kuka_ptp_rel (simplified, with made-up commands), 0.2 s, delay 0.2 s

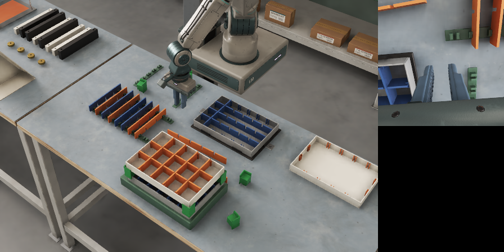R joints 50 28 -44 123 30 41 -26, 82 -407 84, 0 0 -100, -100 -1 0, 20. Torso joints 529. Base. Camera 1010 -1481 1345, -46 55 -70, 77 63 0

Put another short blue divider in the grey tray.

PTP_REL {A1 6.32, A2 2.90, A3 0.61, A4 -5.37, A5 0.65, A6 2.95, A7 -4.25}
